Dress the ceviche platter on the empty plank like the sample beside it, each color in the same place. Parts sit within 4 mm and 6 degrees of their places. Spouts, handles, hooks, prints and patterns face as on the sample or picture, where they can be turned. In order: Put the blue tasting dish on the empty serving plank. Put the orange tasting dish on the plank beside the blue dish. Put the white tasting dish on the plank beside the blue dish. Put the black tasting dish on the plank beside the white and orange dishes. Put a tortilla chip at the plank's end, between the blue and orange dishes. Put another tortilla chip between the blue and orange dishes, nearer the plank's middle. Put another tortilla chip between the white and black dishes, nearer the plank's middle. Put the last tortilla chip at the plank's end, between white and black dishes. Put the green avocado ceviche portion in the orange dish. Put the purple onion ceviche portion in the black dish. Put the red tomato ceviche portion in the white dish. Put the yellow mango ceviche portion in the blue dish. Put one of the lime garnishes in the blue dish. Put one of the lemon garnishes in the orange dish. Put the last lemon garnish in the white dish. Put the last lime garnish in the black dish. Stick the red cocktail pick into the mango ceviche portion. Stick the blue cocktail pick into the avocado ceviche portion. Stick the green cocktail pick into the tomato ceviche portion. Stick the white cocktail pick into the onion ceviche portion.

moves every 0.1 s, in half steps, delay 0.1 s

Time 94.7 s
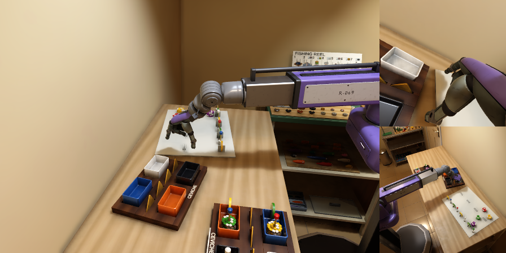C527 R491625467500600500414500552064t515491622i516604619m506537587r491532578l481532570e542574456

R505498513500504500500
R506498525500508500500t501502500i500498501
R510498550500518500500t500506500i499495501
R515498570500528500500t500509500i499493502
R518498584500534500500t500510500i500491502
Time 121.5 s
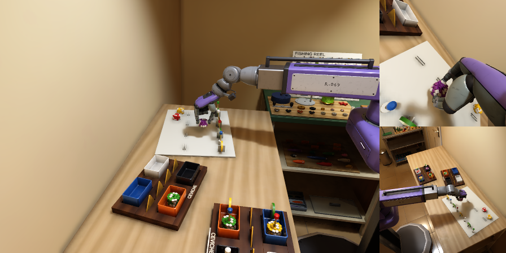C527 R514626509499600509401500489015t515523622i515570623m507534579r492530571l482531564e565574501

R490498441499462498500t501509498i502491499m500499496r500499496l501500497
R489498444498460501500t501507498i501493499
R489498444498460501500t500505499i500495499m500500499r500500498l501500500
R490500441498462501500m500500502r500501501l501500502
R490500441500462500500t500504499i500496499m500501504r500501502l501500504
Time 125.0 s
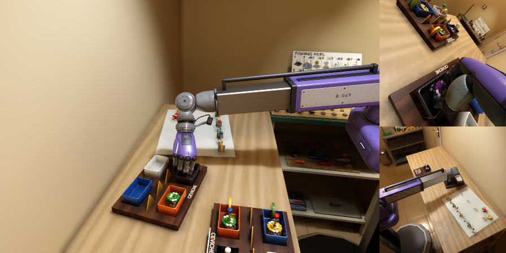C527 R498638436491600500508500400016t515522622i515570623m506535585r492532577l482532569e522584463

hold
Rt500499500i500501500
Rt500499500i500502500
Rt500497500i500503500
R502498504t500496500i500505500r500500501
Rt500499500m500501501l500500501
Rt500501500i500502500l500501501
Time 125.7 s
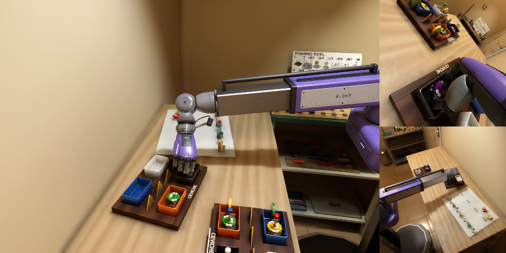C527 R498639436491600500508500400021t515518623i515574623m506535585r492532577l482532569e522585463

R503496503m500501501l500501501
Ri500499500m500500501
hold
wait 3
R503498503
hold
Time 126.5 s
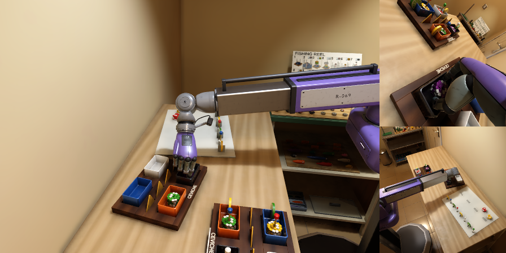C527 R498638437491600500508500400021t515519623i515575623m506536587r492532578l482532570e522585463

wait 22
R501496502
R501486502
R502474504t500502500i500498500
R503460512500502500500t500499500i500502500
R500452526500506500500t500497500i500504500
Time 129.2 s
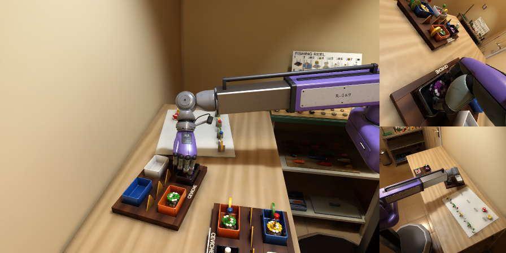C527 R498636437491600500508500400021t515520623i515575623m506536587r492532578l482532570e522583464

R495460561500518500500
R492478593499528498500
R489490611499534498500
R488496614499536498500
R489498611499538498500
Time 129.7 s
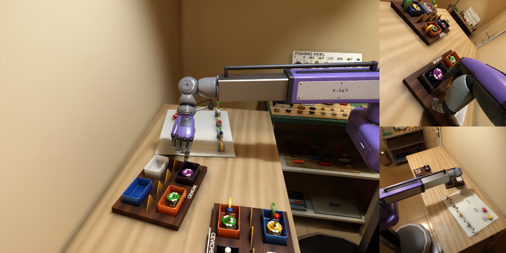C527 R496629454492600501490500400025t515517622i515578623m506536587r492532578l482532570e524577478

R490498609501538497500
R490498604501540497500
R489498602500540500500
R490498600500538500500
R490498600499538498500
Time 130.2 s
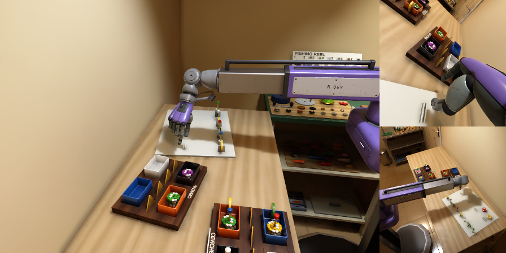C527 R493629482495600502457500410025t515517622i515578623m506536587r492532578l482532570e528577500

R489498598499538498500
R490498600500540500500
R490498600500540500500
R490498600499538498500
R490498600499538498500
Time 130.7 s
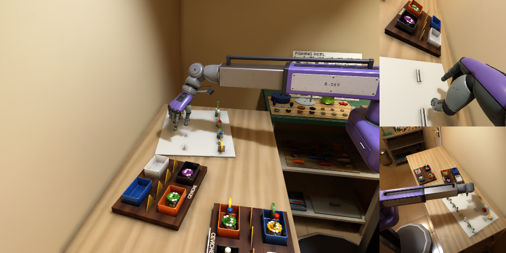C527 R490629507497600502428499430025t515517622i515578623m506536587r492532578l482532570e532577518

R489498602500538500500
R488498605500538500500
R489500607500538500500
R490504609500538500500
R489508607500536500500
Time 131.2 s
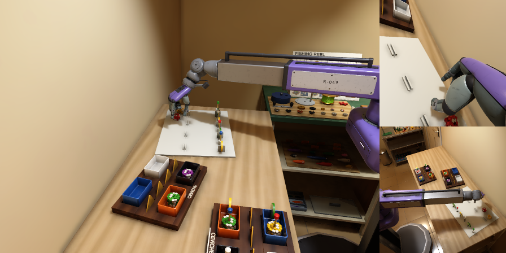C527 R487629535499600501409500458025t515517622i515578623m506536587r492532578l482532570e533577536

R491514595500530500500
R493520577500524500500
R496522547500516500500
R499520522
R501510506
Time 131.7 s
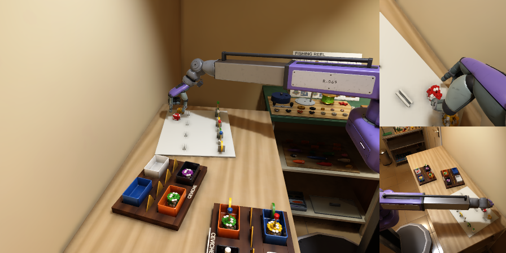C527 R484633556500600500402500482025t515517622i515578623m506536587r492532578l482532570e532581551

hold
R502498499
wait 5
R501498497
hold
hold
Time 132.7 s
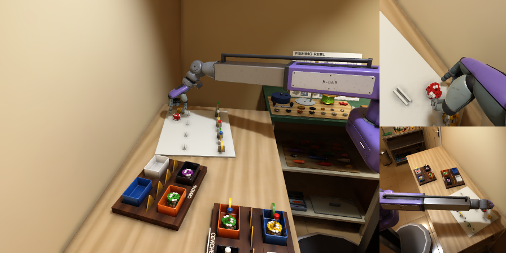C527 R484635557500600500402500482025t515517622i515578623m506536587r492532578l482532570e531582552

hold
R502504499
R504512498
R502520499
R503524501t500504500i500505500
